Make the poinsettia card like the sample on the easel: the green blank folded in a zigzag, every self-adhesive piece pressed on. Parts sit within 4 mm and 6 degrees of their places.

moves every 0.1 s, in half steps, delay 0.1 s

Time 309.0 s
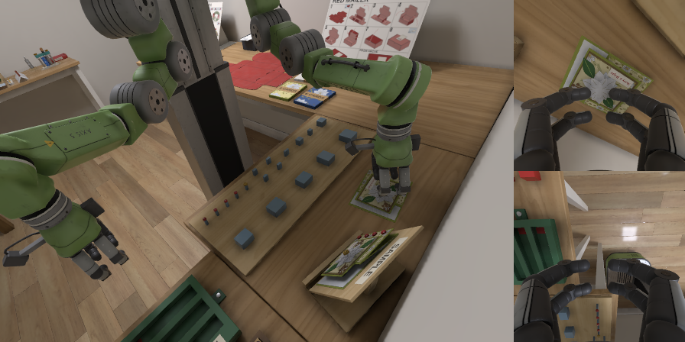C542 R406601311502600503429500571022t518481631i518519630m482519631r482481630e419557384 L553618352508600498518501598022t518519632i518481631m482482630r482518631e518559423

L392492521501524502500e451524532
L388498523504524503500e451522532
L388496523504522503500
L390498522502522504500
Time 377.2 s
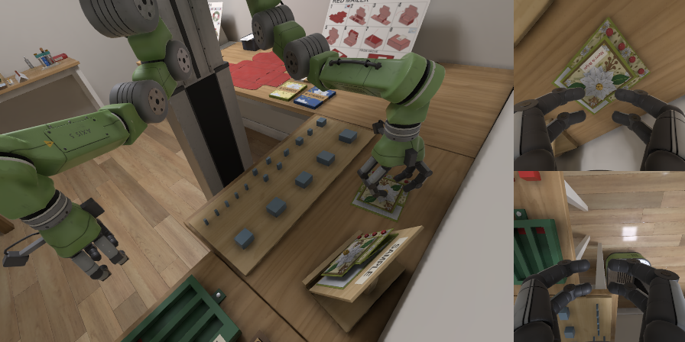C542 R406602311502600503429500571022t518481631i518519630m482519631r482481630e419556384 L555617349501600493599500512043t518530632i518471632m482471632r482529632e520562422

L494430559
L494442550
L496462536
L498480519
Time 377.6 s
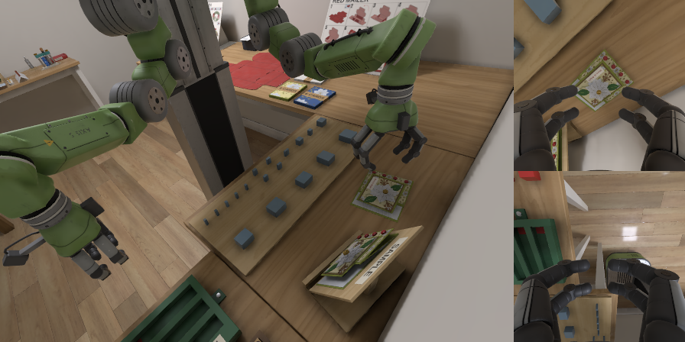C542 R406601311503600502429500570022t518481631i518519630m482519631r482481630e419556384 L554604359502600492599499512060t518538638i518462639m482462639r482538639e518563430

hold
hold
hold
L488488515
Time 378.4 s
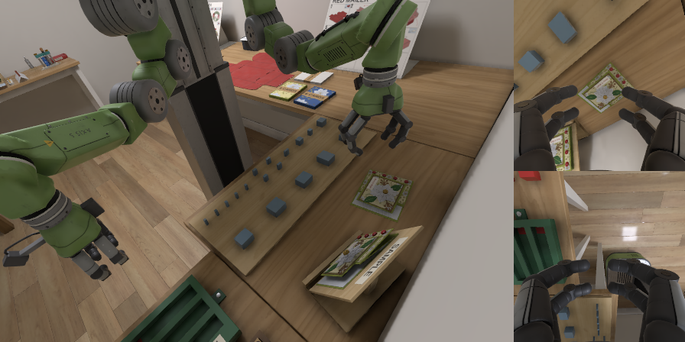C542 R406602311502600503429500571022t518481631i518519630m482519631r482481630e419556384 L547597367501600492599499513060t518538638i518462639m482462639r482538639e515562435

L435452562
L448464549
L465476533
L484488517
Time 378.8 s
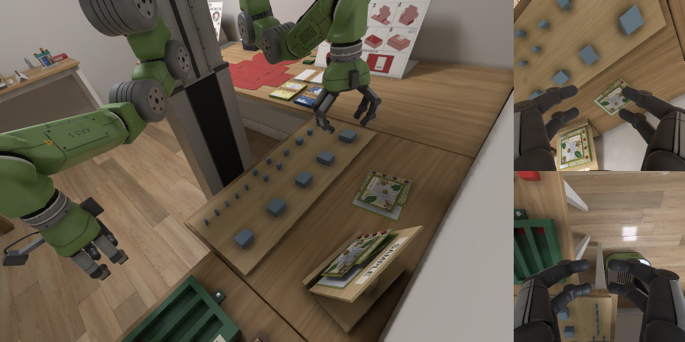C542 R406601311503600503429500571022t518481631i518519630m482519631r482481630e419556384 L535588378502600492599499513060t518538638i518462639m482462639r482538639e506558447

L495496507
hold
hold
hold
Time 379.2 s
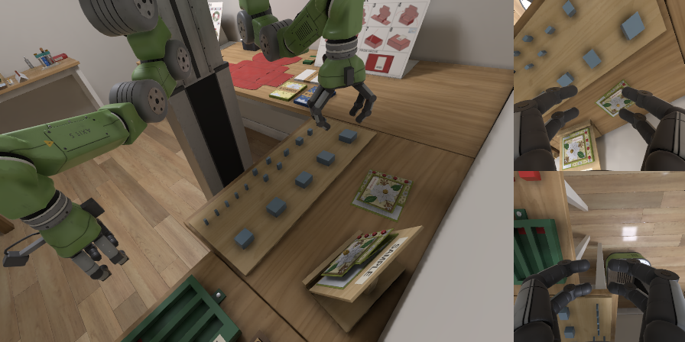C542 R406602311502600503429500570022t518481631i518519630m482519631r482481630e419556383 L533588379501600493599500512060t518538638i518462639m482462639r482538639e505556449

hold
hold
hold
hold
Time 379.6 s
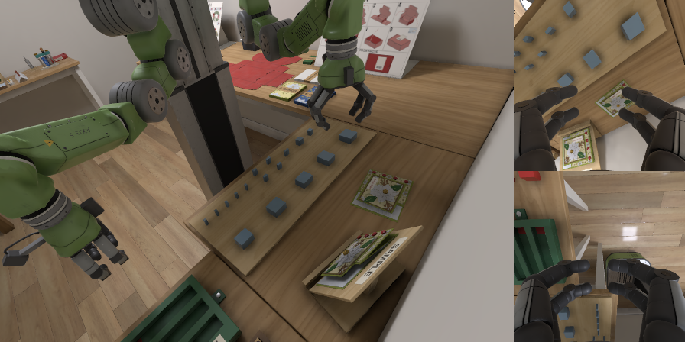C542 R406601311502600503429500571022t518481631i518519630m482519631r482481630e419556384 L533588379501600493599500512060t518538638i518462639m482462639r482538639e505556449

hold
hold
hold
hold
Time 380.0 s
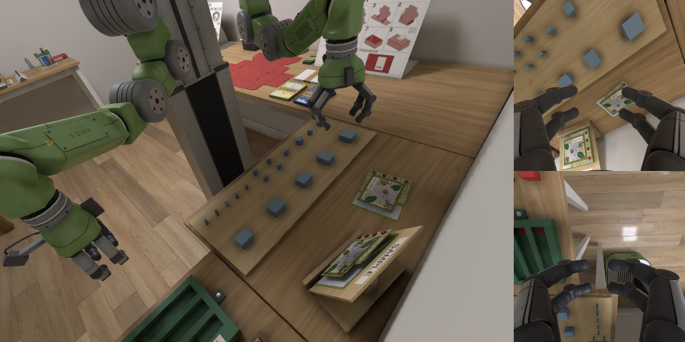C542 R406601311502600503429500571022t518481631i518519630m482519631r482481630e419556384 L533588379501600493599500512060t518538638i518462639m482462639r482538639e505556449

hold
hold
hold
hold
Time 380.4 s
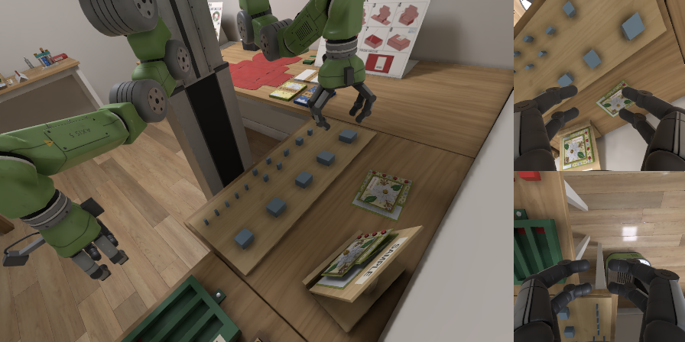C542 R406601311502600503429500571022t518481631i518519630m482519631r482481630e419556384 L533588379501600493599500512060t518538638i518462639m482462639r482538639e505556449

done
